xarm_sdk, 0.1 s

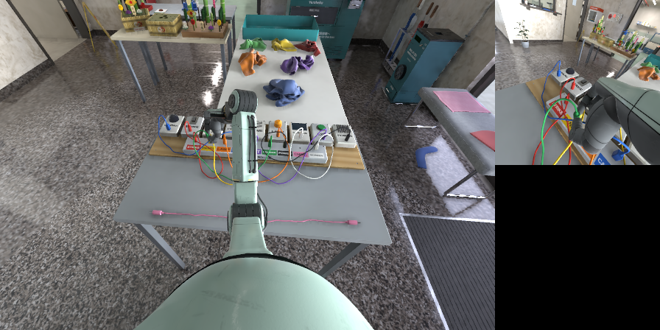R 689 224 107, -19 30 -93, 87 49 -2, 1, tips 22 41 128, 24 68 132, 8 54 76, -14 52 67. Base. Camera 106 8 678, 63 7 -77, 11 -99 0
arm.set_servo_cartesian([689.3, 224.1, 107.3, -178.9, -20.7, 118.8])
arm.set_gripper_position(5)
arm.move_thumb(22.4, 41.2, 128.4)
arm.move_index(24.4, 68.4, 131.5)
arm.move_middle(8.0, 53.7, 75.9)
arm.move_ring(-13.6, 51.8, 67.3)
base.move(0.0, 0.0, 0.0)

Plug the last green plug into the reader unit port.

arm.set_servo_cartesian([729.2, 233.2, 104.9, -180.2, -26.2, 119.8])
arm.set_gripper_position(0)
arm.move_thumb(24.5, 57.3, 120.3)
arm.move_index(27.8, 52.4, 121.5)
arm.move_middle(8.0, 53.4, 76.5)
arm.move_ring(-13.6, 51.9, 68.0)
base.move(0.1, 0.0, 0.0)
